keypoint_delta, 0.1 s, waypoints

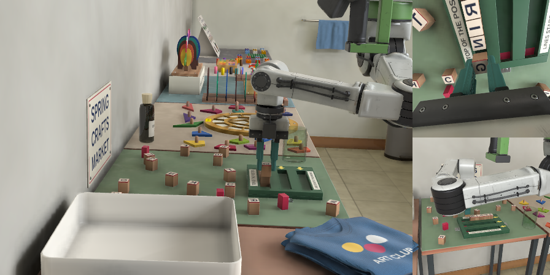R 165 436 1524, 0 100 0, 100 0 -5, 24. Base. Camera 508, 1 24 97, 100 -3 0

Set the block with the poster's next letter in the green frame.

R500519500524500499476499501 B500500500
